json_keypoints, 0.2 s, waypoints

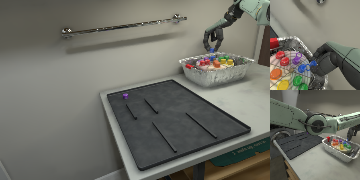R 884 18 149, 0 0 -100, 77 64 0, 18, tips 19 38 148, 31 75 149, 8 75 149, -13 52 68. Camera -122 405 386, 91 7 -41, 3 -99 -10
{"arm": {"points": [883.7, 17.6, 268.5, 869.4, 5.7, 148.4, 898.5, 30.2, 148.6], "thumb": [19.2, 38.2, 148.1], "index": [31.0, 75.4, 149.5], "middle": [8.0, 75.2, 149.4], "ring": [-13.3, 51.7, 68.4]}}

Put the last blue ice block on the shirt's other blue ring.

{"arm": {"points": [883.1, 15.5, 249.9, 874.4, 8.4, 129.9, 892.0, 23.2, 130.0], "thumb": [19.7, 43.5, 146.6], "index": [30.5, 72.4, 148.7], "middle": [7.9, 72.7, 148.6]}}
